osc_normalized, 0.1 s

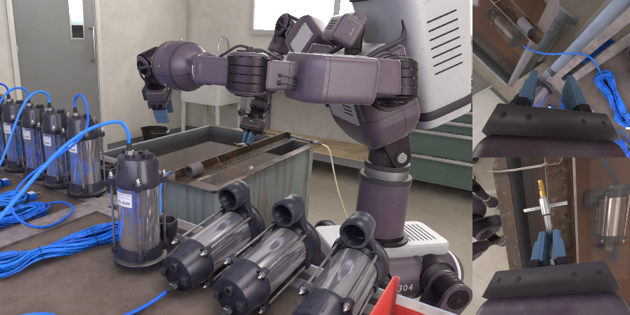R 381 -526 133, 37 38 -85, 76 -65 4, 10. L 740 -92 335, -19 -37 -91, 27 87 -41, 45. Camera 768 1205 573, -19 -94 -28, -98 18 3

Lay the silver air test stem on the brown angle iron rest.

[-0.069, -0.086, -0.019, -0.044, 0.027, 0.002, 1.00, 0.000, 0.000, 0.000, 0.000, 0.000, 0.000, 0.04]
